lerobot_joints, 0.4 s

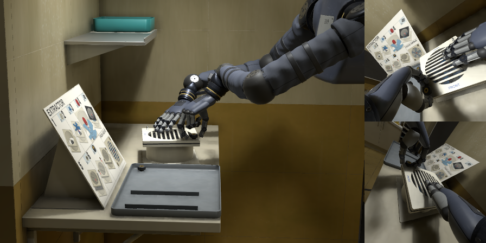R joints 20 51 -30 82 96 -52 -57, 521 -298 52, 5 20 -98, 61 77 19, 29, tips 56 104 74, 27 143 97, 4 154 102, -18 145 97, -40 123 85. L joints 57 -6 -87 81 20 -93 94, 491 -134 101, 0 -1 -100, -99 -17 0, 36, tips 15 -21 124, 23 -72 125, 6 -72 125, -10 -40 66, -21 -39 60. Torso joints 778. Camera 710 1782 563, -9 -97 -21, -100 9 1
{"right_j1.pos": 19.9, "right_j2.pos": 50.6, "right_j3.pos": -30.1, "right_j4.pos": 81.7, "right_j5.pos": 96.4, "right_j6.pos": -51.7, "right_j7.pos": -56.7, "right_grip.pos": 31, "right_thumb_x.pos": 55.8, "right_thumb_y.pos": 103.9, "right_thumb_z.pos": 74.4, "right_index_x.pos": 26.6, "right_index_y.pos": 143.2, "right_index_z.pos": 97.0, "right_middle_x.pos": 4.3, "right_middle_y.pos": 153.5, "right_middle_z.pos": 101.8, "right_ring_x.pos": -17.6, "right_ring_y.pos": 144.9, "right_ring_z.pos": 97.4, "right_little_x.pos": -39.9, "right_little_y.pos": 122.5, "right_little_z.pos": 84.8, "left_j1.pos": 57.5, "left_j2.pos": -5.7, "left_j3.pos": -87.2, "left_j4.pos": 81.0, "left_j5.pos": 20.1, "left_j6.pos": -93.3, "left_j7.pos": 94.4, "left_grip.pos": 37, "left_thumb_x.pos": 14.9, "left_thumb_y.pos": -21.3, "left_thumb_z.pos": 123.8, "left_index_x.pos": 23.4, "left_index_y.pos": -72.1, "left_index_z.pos": 125.1, "left_middle_x.pos": 6.0, "left_middle_y.pos": -72.2, "left_middle_z.pos": 125.1, "left_ring_x.pos": -9.7, "left_ring_y.pos": -40.3, "left_ring_z.pos": 65.7, "left_little_x.pos": -21.0, "left_little_y.pos": -39.0, "left_little_z.pos": 59.7, "t1.pos": 778.1}

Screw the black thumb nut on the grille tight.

{"right_j1.pos": 21.3, "right_j2.pos": 50.4, "right_j3.pos": -31.9, "right_j4.pos": 80.7, "right_j5.pos": 94.1, "right_j6.pos": -52.9, "right_j7.pos": -54.4, "right_grip.pos": 15, "right_thumb_x.pos": 55.8, "right_thumb_y.pos": 104.0, "right_thumb_z.pos": 74.3, "right_index_x.pos": 26.7, "right_index_y.pos": 142.9, "right_index_z.pos": 97.0, "right_middle_x.pos": 2.3, "right_middle_y.pos": 139.7, "right_middle_z.pos": 116.1, "right_ring_x.pos": -17.7, "right_ring_y.pos": 141.7, "right_ring_z.pos": 101.3, "right_little_x.pos": -39.8, "right_little_y.pos": 122.9, "right_little_z.pos": 85.5, "left_j1.pos": 57.5, "left_j2.pos": -6.0, "left_j3.pos": -87.2, "left_j4.pos": 80.3, "left_j5.pos": 20.3, "left_j6.pos": -93.0, "left_j7.pos": 94.0, "left_grip.pos": 29, "left_thumb_x.pos": 14.9, "left_thumb_y.pos": -25.3, "left_thumb_z.pos": 123.8, "left_index_x.pos": 23.4, "left_index_y.pos": -68.1, "left_index_z.pos": 125.1, "left_middle_x.pos": 6.0, "left_middle_y.pos": -67.2, "left_middle_z.pos": 125.1, "left_ring_x.pos": -9.7, "left_ring_y.pos": -40.4, "left_ring_z.pos": 64.9, "left_little_x.pos": -20.8, "left_little_y.pos": -38.9, "left_little_z.pos": 59.8, "t1.pos": 777.6}
